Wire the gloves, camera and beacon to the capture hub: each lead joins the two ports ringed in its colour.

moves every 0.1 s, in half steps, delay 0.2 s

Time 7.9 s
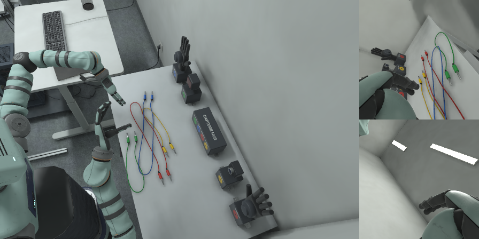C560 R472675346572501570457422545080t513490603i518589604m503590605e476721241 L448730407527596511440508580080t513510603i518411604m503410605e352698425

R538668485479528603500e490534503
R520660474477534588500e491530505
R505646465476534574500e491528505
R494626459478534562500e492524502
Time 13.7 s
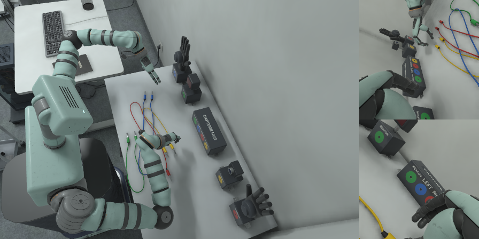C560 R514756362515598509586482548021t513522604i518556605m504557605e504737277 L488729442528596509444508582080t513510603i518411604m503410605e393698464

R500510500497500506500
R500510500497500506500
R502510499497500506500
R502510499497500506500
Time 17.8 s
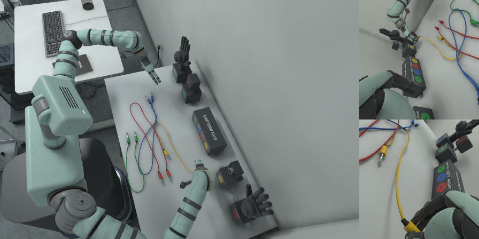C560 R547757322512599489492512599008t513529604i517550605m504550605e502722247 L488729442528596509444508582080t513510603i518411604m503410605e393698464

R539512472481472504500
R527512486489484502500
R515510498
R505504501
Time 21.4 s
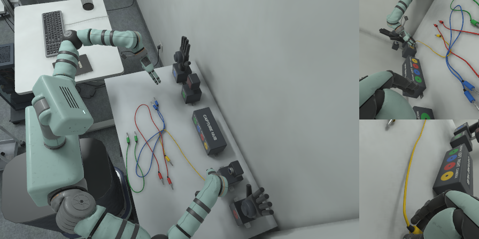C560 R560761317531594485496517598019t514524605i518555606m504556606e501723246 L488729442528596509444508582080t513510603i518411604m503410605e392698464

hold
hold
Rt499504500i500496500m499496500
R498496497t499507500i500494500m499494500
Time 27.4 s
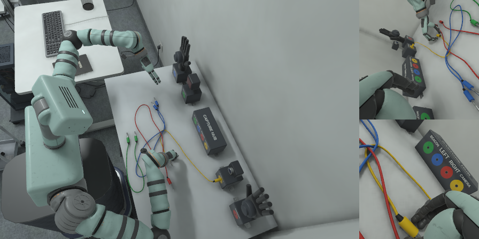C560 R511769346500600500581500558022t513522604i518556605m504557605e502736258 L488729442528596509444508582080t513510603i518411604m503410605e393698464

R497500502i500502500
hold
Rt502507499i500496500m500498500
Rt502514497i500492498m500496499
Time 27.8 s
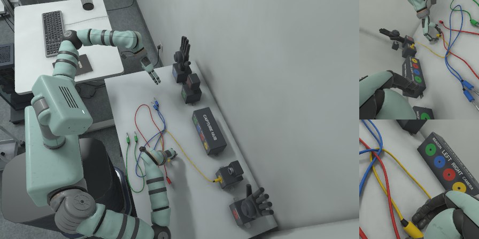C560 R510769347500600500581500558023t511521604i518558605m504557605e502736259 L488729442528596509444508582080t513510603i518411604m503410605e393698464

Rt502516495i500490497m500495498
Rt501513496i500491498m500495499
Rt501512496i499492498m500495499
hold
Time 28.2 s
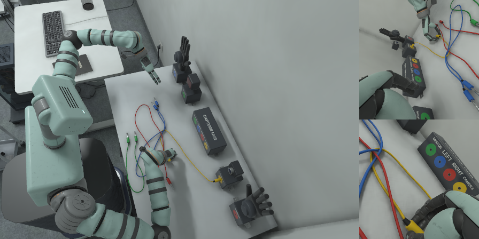C560 R510769347500600500581500558010t513531602i518552604m503554604e502736259 L488729442528596509444508582080t513510603i518411604m503410605e393698464

Rt502513495i499491497m500494498
Ri500490497
hold
hold
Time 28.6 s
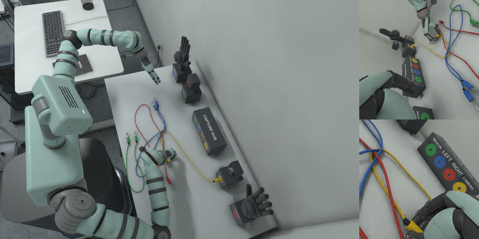C560 R510769347500600500581500558009t513531603i517552604m503552604e502736259 L488729442528596509444508582080t513510603i518411604m503410605e393698464

hold
hold
R499492498
R499484498500498500500
R499472498
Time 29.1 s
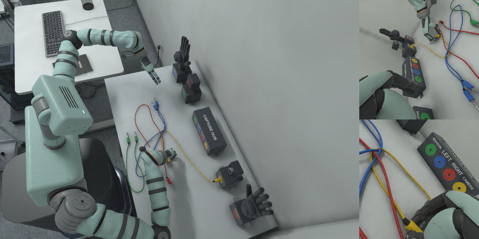C560 R510769347500600500581500558009t513531603i518552604m503552604e502736259 L488729442528596509444508582080t513510603i518411604m503410605e393698464

R502464499501494497500
R512462500504482491500
R521466504506470487500
R527474507509460483500
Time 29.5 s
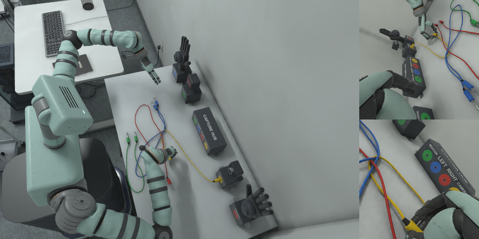C560 R512762347503600501577497564009t513531603i518552604m503552604e503732258 L488729442528596509444508582080t513510603i518411604m503410605e393698464

R535478507511452480500
R537480508510448478500t500514495
R537480508508446479500
R539488507504446486500
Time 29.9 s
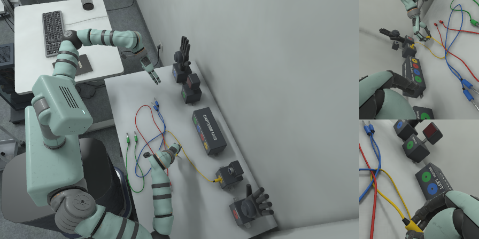C560 R519757350515598511549483586009t513531603i518552604m503552604e501732252 L488729442528596509444508582080t513510603i518411604m503410605e393698464

R541494511497448495500
R543498514488448500500
R543502514481448504500
R543502514480448505500
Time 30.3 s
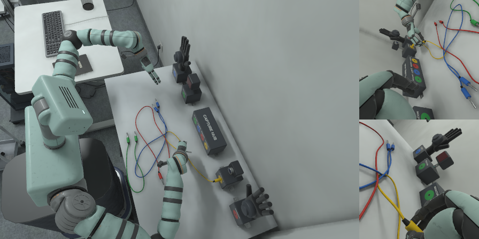C560 R529756352514598515510484598009t513531603i518552604m503552604e503726253 L488729442528596509444508582080t513510603i518411604m503410605e392698464

R541504515481450507500
R538508513482460506500
R534512510488472503500
R525512506494486501500
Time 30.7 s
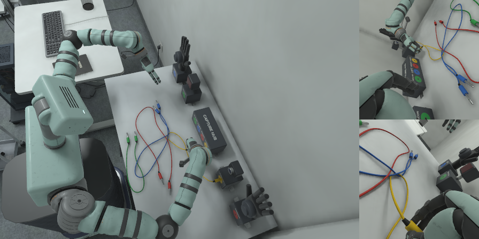C560 R538758356505600504474498597009t513531603i518552604m503552604e508722269 L488729442528596509444508582080t513510603i518411604m503410605e392698464

R514508504
R507502500
hold
hold
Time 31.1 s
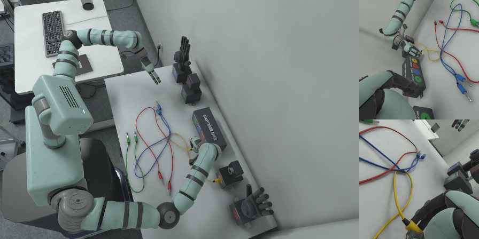C560 R543761357504600501468500595009t513531603i518552604m503552604e508722276 L488729442528596509444508582080t513510603i518411604m503410605e392698464

R503498498498498504500
R511498498496498509500
R515498503497498511500
R517498502498500508500
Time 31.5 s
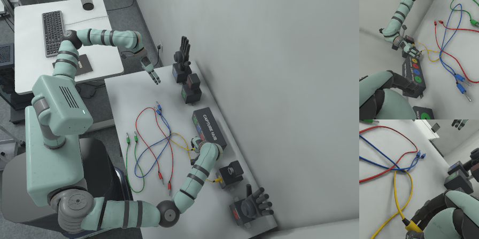C560 R544761357501600500467501595009t513531603i518552604m503552604e509721279 L488729442528596509444508582080t513510603i518411604m503410605e392698464

R515496503499500503500
R514496504
R515496503
R514496504
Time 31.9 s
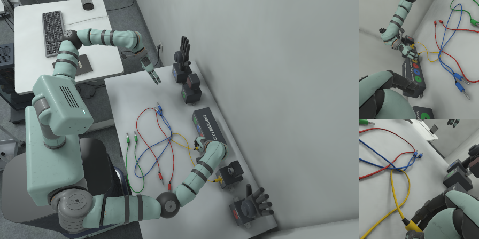C560 R548761358497600499467500594009t513531603i518552604m503552604e508720286 L488729442528596509444508582080t513510603i518411604m503410605e392698464

R513498502
R510498501
hold
R502498499
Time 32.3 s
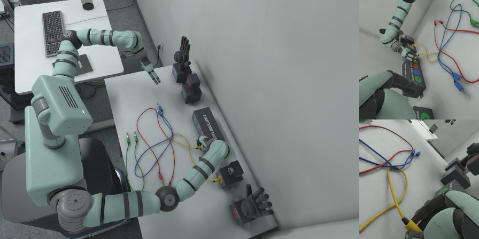C560 R551761359497600499467500594009t514531603i518552604m503552604e508718290 L487729442528596509444508582080t513510603i518411604m503410605e393698464

hold
hold
R501498497502502499500t499507498i499495499m500498500
R499498498502504496500t499500500i500499500m500499500
R498498497503510494500t500499500i500501500m500501500
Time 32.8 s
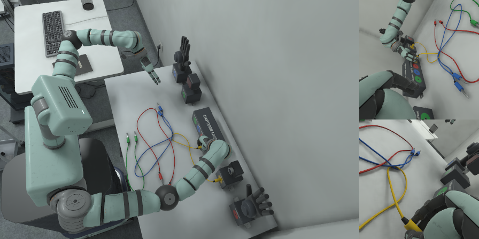C560 R551761359497600499467500594009t515530603i518552605m503552604e508719290 L487729442528596509444508582080t513510603i518411604m503410605e393698464

R495498496505516488500t500499500i500502500m500502500
R490498494508522482500
R484496493512526477500
R482496492512522481500i500499500
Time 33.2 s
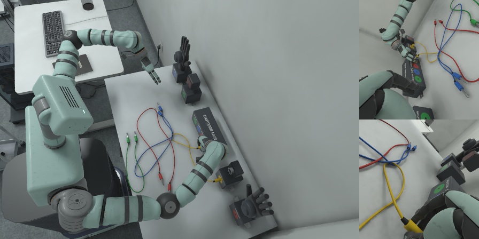C560 R550761359507600502478499598013t515528604i518554605m503554605e509721280 L488729442528596509444508582080t513510603i518411604m503410605e392698464

R479496492508516486500m500500499
R482498492506514487500t500501499
R484498493506512490500m500499499
R490496494504508495500
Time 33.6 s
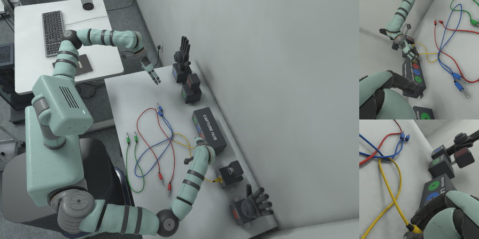C560 R547761358521598507492495600013t515528603i518553605m503555604e508723268 L488729442528596509444508582080t513510603i518411604m503410605e392698464

hold
hold
Rm500499500
Rt498497501i500499500m500502501
Rt498499501i500497500
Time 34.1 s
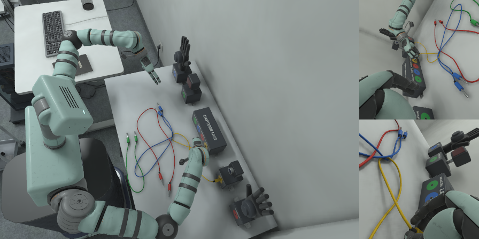C560 R546761358523597508496493600012t515529603i518553605m503555604e507724266 L488729442528596509444508582080t513510603i518411604m503410605e392698464

Rt498500502
Rt499502501i500497500
Rt500503500i500497500
R498496497t500505500i500497500
Rt500505500i500496500
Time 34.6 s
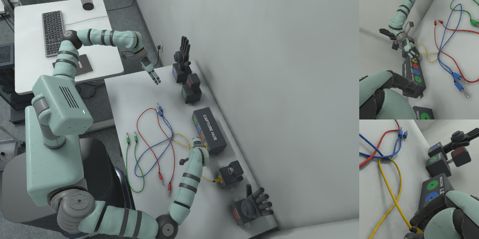C560 R546761358523597508496493600012t513528605i518549605m503557605e507724266 L488729442528596509444508582080t513510603i518411604m503410605e392698464

R503498498t500504500i500496500
R509498499t501506498i499496499m500498500
R514498504t502521491i499487494m501492498
R519498505t504533481i498478488m501487495
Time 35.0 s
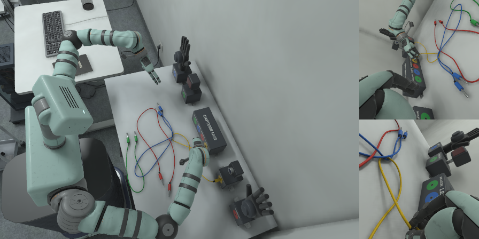C560 R547761358523597508496493600008t513532605i518547606m503557605e507724266 L488729442528596509444508582080t513510603i518411604m503410605e392698464

R524496505t504537477i498476486m501487495
R526498505
R521500504
hold
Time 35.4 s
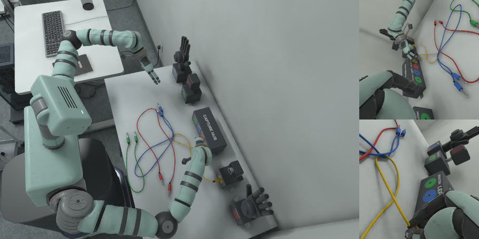C560 R549761359523597508495493600004t514533604i518546605m504554605e508724270 L487729442528596509444508582080t513510603i518411604m503410605e393698464

hold
hold
R506496499i498477487 Lt500498501i500502501m500503500
R502496496t502527485i498484492m499492497 L502500496500498500500t500492501i500508501m500508500
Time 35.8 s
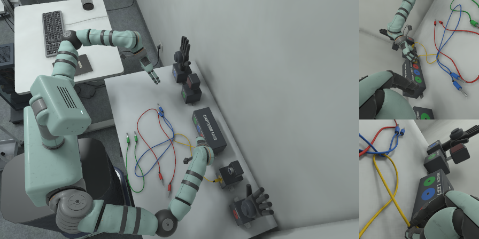C560 R550761359523597508495493600004t515533604i518546605m505553604e508724270 L487729442528596509444508582080t513510603i518411604m503410605e393698464

R498498497t499506496i499499498m499499499 L503502494497492499500t500489501i500511501m500512500
R494496494t498491500i499510501m499503501 L504506486496482500500t500487500i500512500m500512500
R492492495t498488501i498512501m500503501 L505514476493466500500t500489500i500511500m500512500
R492488495t499488501i499511501m500502501 L508520470489454497500t500488500i500511500m500512500
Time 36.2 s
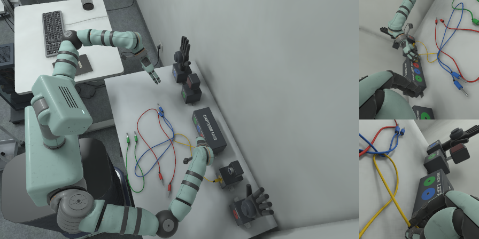C560 R550761359523597508495493600006t514532604i519547605m504555604e508724268 L488730441527596509440509580068t513501605i518421606m503420605e392698464

R487480494t500494500i500505500 L509524464487448498500t500486500i500511500m500512500
R484474493i500501500 L513526462485444497500t500487500i500511500m500512500
R486472492t500501500i500499500 L513528462486444496500t500496500i500505500m500505500
R484470493 L513532462486444496500t501489498i500509499m500504499
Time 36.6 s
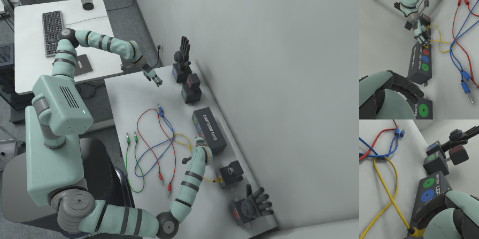C560 R548758358523597508496493600024t513521604i518558605m503557606e508722267 L491736435524596510416515552038t513486605i518435606m503435605e391696463

R480468493 L515532463488442491500t500499500i500503500m500502500
R476464491 L514534464489442490500t500499500i500502500
R466456485 L514536464490442487500t501484495i500512496m500507498
R458452483 L514536464490442487500t500499500i500501500m500502500
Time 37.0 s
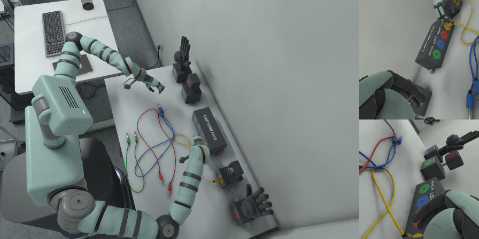C560 R544752357523597508496493600023t513522604i518557606m503557606e508718264 L494744426524597511403523510025t513479604i518442605m504441605e399706464

R452454482 L514534464491444489500t500492498i500506499m500503499
R452460482500500500500 L513534467494450490500t499507502i500494502m500498501
R461470486 L508526474495462491500m500499501
R473480490 L504514484497476495500
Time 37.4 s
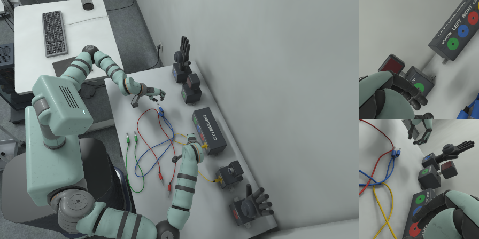C560 R535742354524597508496493600023t513522604i518557606m503557606e507713257 L497752419527595514410530468013t513472603i518448604m504444604e415725460

R485488495 L500506493499488498500t500503501
hold
hold
L499498498
